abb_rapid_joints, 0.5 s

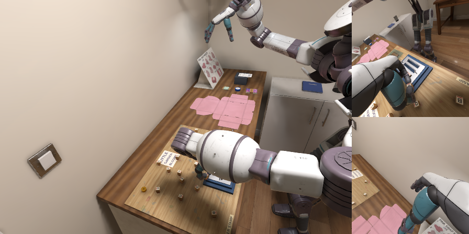R joints 115 60 -47 115 -101 107 -134, 620 -311 1375, 0 0 -100, 100 0 0, 119, tips 21 -14 152, 30 130 154, 6 130 155. L joints 114 58 -102 89 120 -85 -100, 661 361 954, 5 13 -99, 60 79 13, 3, tips 24 -40 134, 27 -73 136, 9 -56 78. Torso joints 474. Base. Camera 642 915 1644, 19 -81 -56, -98 -18 -8
T_ROB_R: MoveAbsJ [114.8,60.4,-46.8,114.7,-101.3,106.6,-133.8], vmax, fine, tool0;
T_ROB_R: g_MoveTo 119.0;
T_ROB_R: Set_thumb [21.3,-13.6,151.9];
T_ROB_R: Set_index [30.0,129.6,153.6];
T_ROB_R: Set_middle [5.7,130.2,154.5];
T_ROB_L: MoveAbsJ [114.4,58.0,-101.9,88.5,119.7,-85.5,-100.2], vmax, fine, tool0;
T_ROB_L: g_MoveTo 3.5;
T_ROB_L: Set_thumb [23.9,-40.2,133.7];
T_ROB_L: Set_index [26.7,-72.5,136.2];
T_ROB_L: Set_middle [8.8,-55.7,78.4];
Set_torso [473.9];
Set_base [0.0,0.0,0.0];

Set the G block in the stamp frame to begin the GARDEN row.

T_ROB_R: MoveAbsJ [114.7,60.4,-46.8,114.8,-101.3,106.6,-133.8], vmax, fine, tool0;
T_ROB_L: MoveAbsJ [115.7,54.3,-104.3,100.8,108.3,-98.4,-128.4], vmax, fine, tool0;
T_ROB_L: g_MoveTo 0.2;
T_ROB_L: Set_thumb [25.0,-47.7,130.6];
T_ROB_L: Set_index [28.0,-65.4,132.5];
T_ROB_L: Set_middle [8.8,-55.3,79.1];
